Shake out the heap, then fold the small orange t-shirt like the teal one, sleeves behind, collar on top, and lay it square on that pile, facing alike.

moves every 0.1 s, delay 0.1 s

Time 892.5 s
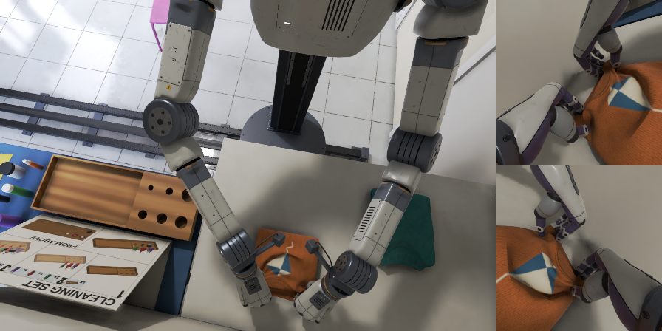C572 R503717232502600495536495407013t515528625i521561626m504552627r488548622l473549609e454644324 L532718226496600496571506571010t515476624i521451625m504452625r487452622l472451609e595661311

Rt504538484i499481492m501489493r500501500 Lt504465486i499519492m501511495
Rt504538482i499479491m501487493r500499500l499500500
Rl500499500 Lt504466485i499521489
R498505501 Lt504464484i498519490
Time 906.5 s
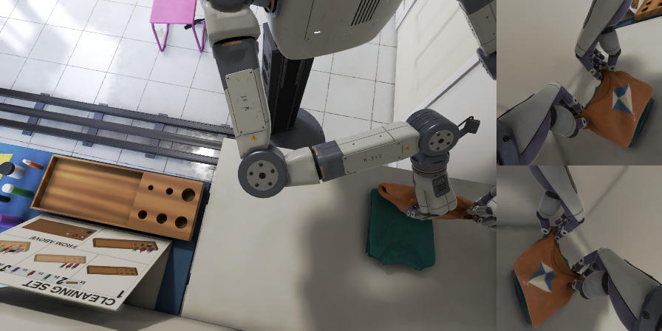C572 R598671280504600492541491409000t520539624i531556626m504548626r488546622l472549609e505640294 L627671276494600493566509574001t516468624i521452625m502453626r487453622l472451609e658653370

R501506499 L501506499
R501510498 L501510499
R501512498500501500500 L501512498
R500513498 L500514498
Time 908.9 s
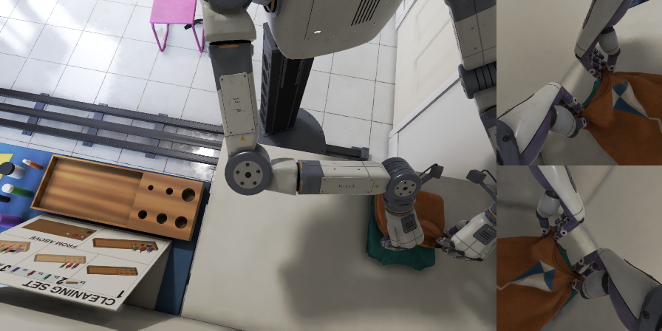C572 R592696264503600492540491409000t520539624i531556626m504548626r488546622l472549609e497647297 L621696260494600494567508574001t516468624i521451625m502453626r487453622l472451609e646659359

hold
hold
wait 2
R500501499 L500501499
R499503497 L499502498
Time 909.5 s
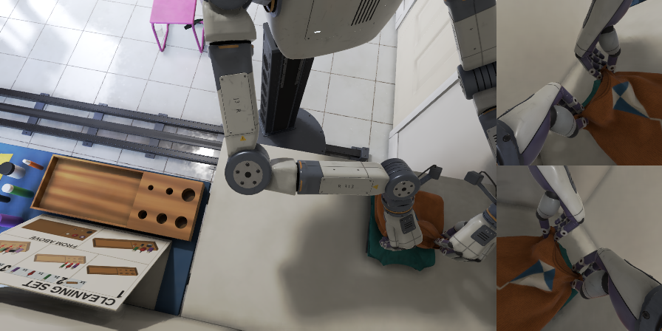C572 R592697264503600492540491409000t520539624i531556626m504548626r488546622l472549609e497647297 L621697259494600494567508574001t516468624i521451625m502453626r487453622l472451609e646659359

R498505496 L498504496500501500500
R498506495 L498506495
R498507495 L498508494
R498508494 L498509494
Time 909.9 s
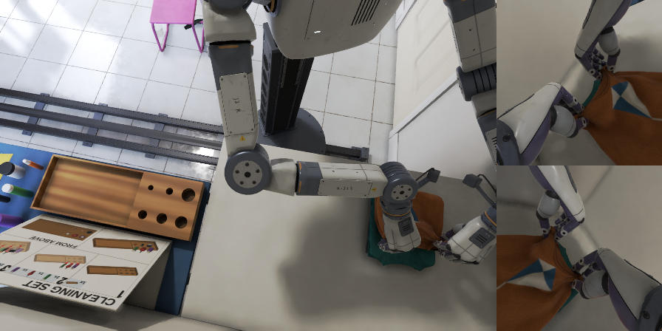C572 R591699262503600492540491409000t520539624i531556626m504548626r488546622l472549609e497647298 L621699258494600494568508573001t516468624i521451625m502453626r487453622l472451609e644659357

R498509495e499499499 L498508494
R498509495 L498508495
R498509496 L498509495
R498509496 L499510496
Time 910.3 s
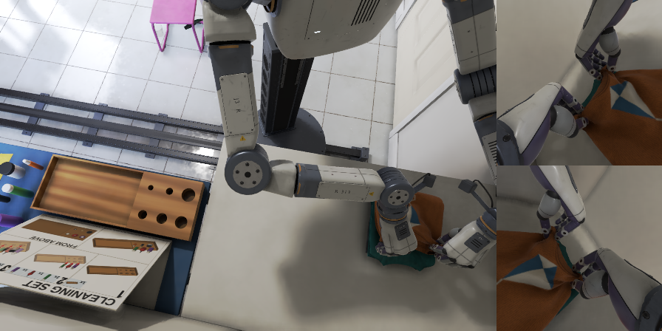C572 R591703260503600492540491409000t520539624i531556626m504548626r488546622l472549609e496647298 L620703256494600494568508573001t516468624i521451625m502453626r487453622l472451609e642659355

R498510497 L499509496
R499510497 L499510497
R499510497 L499510497
R499509498 L500510498
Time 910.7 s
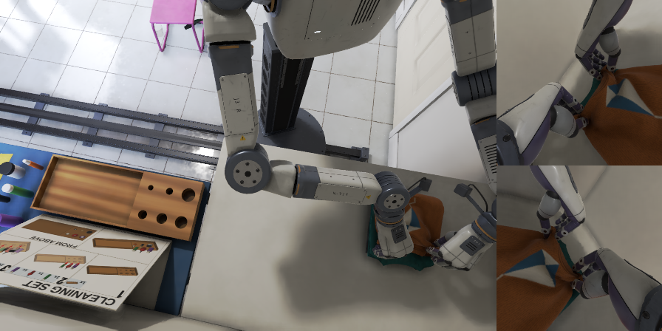C572 R590706259504600492540491409000t520539624i531557626m504548626r488546622l472549609e497649299 L619706254494600494568509573001t516468624i521451625m502453626r487453622l472451609e641659354

R499509498 L500508498
R499509498 L500508499500501500500
L500508499
hold
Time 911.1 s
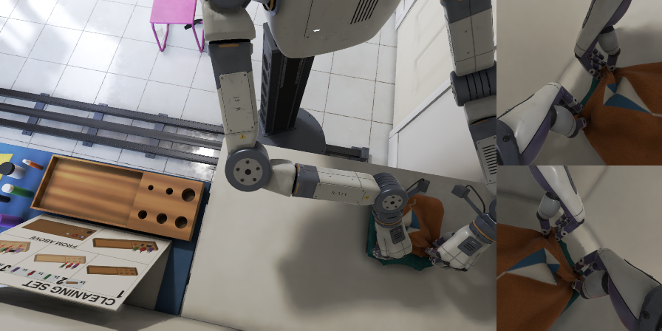C572 R590707259504600492540491409000t520539624i531557626m504548626r488546622l472549609e497649299 L619707254494600493568509573001t516468624i521451625m502453626r487453622l472451609e640659353

hold
R499506499t500530485i489482493m501492495r500503500l499502500 L500505499t502469486i498517491m503507495r500497500l500498501
R498504499t497511495i491494497m500506499r499511501l498510501 L501503499t500485494i500501498m501495498r500492500l498490501
R498502497t496488500i493510499m500518500r499520501l499522501 L501502498t499505500i500482501m500476502r499474502l499479501
R498500496t496479501i498515499m501521500r500521500l501523500 L501500497t498513501i500477501m500477500r499474501l500476500
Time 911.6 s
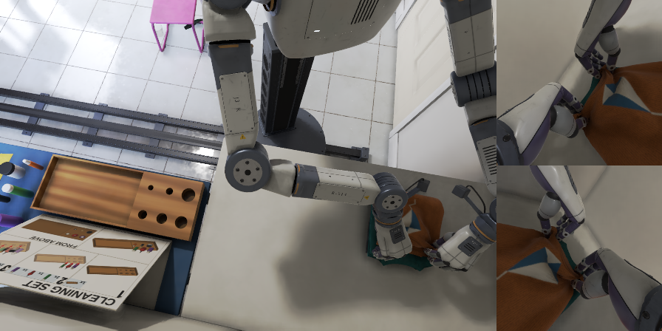C572 R590707259504600492540491409005t518538623i523562626m503555626r487556623l470559610e496649299 L619707254494600494568508573006t516466623i521446625m503444626r487444622l471442610e640659353

R498499495t496477501i497515498m501518499r501514499 L500499496t498517502i499480500m501480499r501482500l501484499
R498498496t497481500i498511499m501513499r501509499l501508499 L499498496t498516501i499486499m501491498r501493498l501492499
R498499496i499503500m500506500r500506500l501504499 L499499496t499512500i500495499m500497499r501498499l501496499
R499499497t500499500i500499500 L500500496i500499500
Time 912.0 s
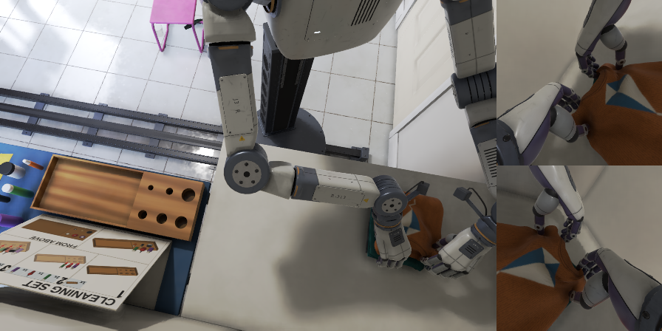C572 R589706257503600492540491409046t514514624i520577625m504575625r488573622l472576609e496649298 L619706252494600494568509573044t514484624i521425625m504425625r488425621l472425609e640659352

R499500496t501504500 L501500496
R499500496t501508500r500497500l500497500 L500500496t501501500i500501500
R498500496t501512499i500498500m500498499 L500500496t501498500
R498500497t501515498i500495500m500496499 L500500496t501494500
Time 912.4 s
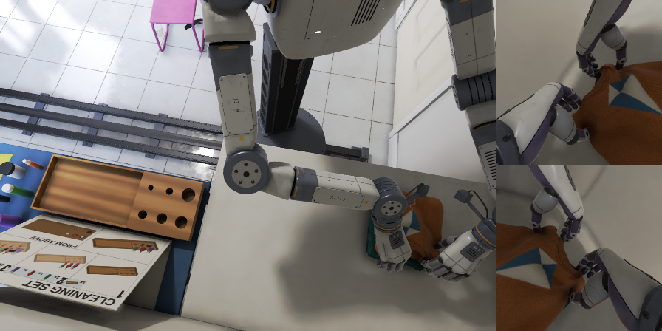C572 R589706256503600492540491409039t515521624i521575625m504574625r487572622l473574609e496648298 L619707251494600494568509573047t515487624i521426625m504425625r488425622l472423609e639658350

R498500497r500498500l500498500 L500500496
R499500497t501505500m500497500r500497500l500497500 L500500496t500495500
R499500496t500500501m500497500r500496500l500495500 L500500496
R499500496t500497501r500496500 L500500496
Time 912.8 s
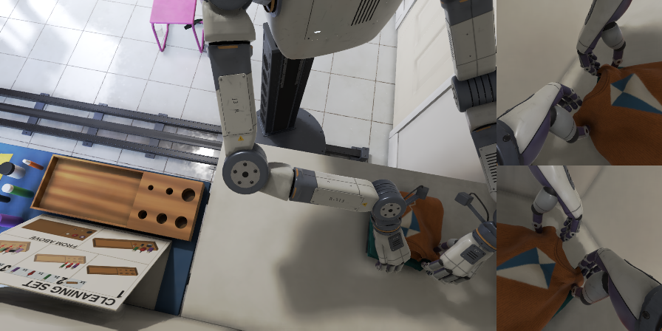C572 R588706255503600492540491409024t516531623i521570625m504570625r488569622l472571609e495648298 L619706249494600494568509573041t515482624i521426625m504425625r488425622l472423609e639657349

Rr500497500l500496500
Rr500497500
Rt500498500
Rt500498501m500500501
hold
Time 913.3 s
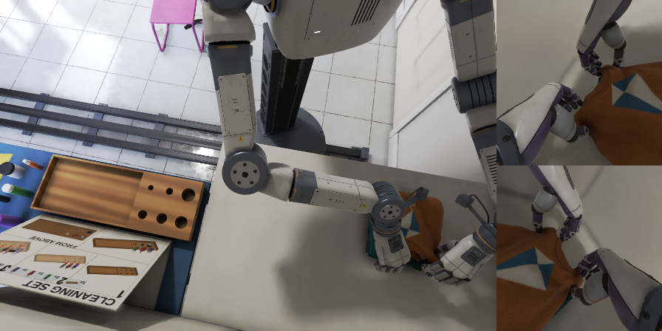C572 R588706254503600492540491409028t515527624i521570625m504569625r488564622l472567609e495648298 L619706249494600494568509573041t515481624i521426625m504425625r488425622l472423609e638657348

R499501500t500497501i500502501m500501501r500502500l500502501 Lt500512500i500487500m500488500r500488500l500488500
R498501499t500491501i500508501m500508501r500511500l500509502 L500500498
R498501498t500483500i500514500m500515500r500515500l499518501 L500500497r500490500
R497500497t500483500i500514500m500516500r500519500l500519499 L501500496
R496500497m500511499 L502500496
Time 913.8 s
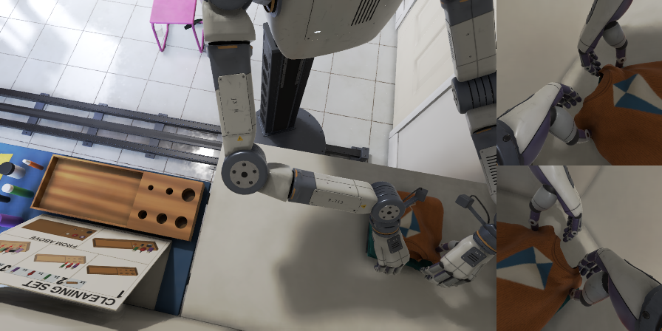C572 R587707254503600492540491409049t515515625i521580626m504579626r487576622l472581611e495648298 L619706248494600494568509573064t515492624i521413625m504414625r488413622l472411609e638657347

R495500497r500508499 L502500496
R495499497 L502500496
R495499497 L502500496
R495498497r500501500 L502499496
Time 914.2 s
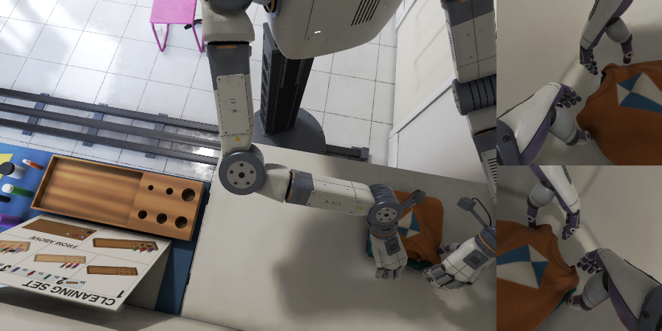C572 R585706252503600492540491409065t515507625i521586626m504587625r487587621l472589609e493648298 L620706246494600494568509573065t515493624i521413625m504414625r488413622l472411609e637656345

R495498498e495496497 L502498496
R495497498 L502497497
R496496499 L502495497
R497495500 L502494498
